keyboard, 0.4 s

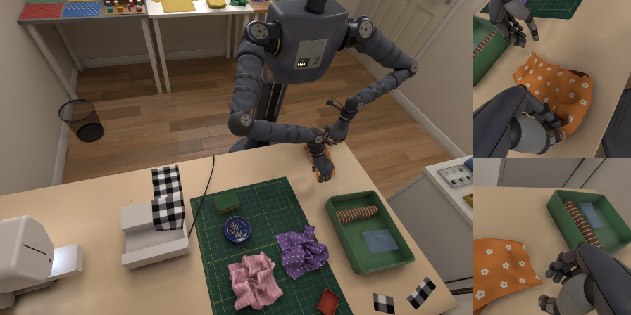R 444 876 568, -1 100 9, 75 7 -66, 26, tips 15 26 125, 21 67 126, 4 67 125, -12 68 122, -28 70 109. L 531 881 775, -6 97 25, 27 -23 94, 0, tips 15 -38 125, 22 -52 126, 4 -52 126, -13 -47 122, -28 -49 109. Base. Camera 1677, 6 81 58, 100 -8 0

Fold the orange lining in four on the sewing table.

R> d17 f4 w17 k3 e15 j1 x1
